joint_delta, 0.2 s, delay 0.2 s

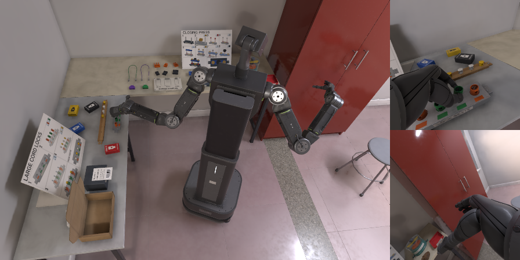R joints -29 34 72 128 90 -64 55, 345 -460 367, 66 68 -32, 72 -70 1, 81, tips 13 -10 103, 18 89 104, 3 90 105, -11 90 102, -24 88 86. L joints -32 14 91 82 35 -48 37, -42 743 50, 43 25 -87, 44 -90 -5, 2, tips 13 -29 104, 13 -50 105, 6 -37 56, -8 -35 50, -18 -34 45. Torso joints 794. Base. Camera -1031 -50 1309, 63 15 -77, 30 -95 6

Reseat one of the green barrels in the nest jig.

L508508505498476471533498t500498500i500503500m499500500l501499500
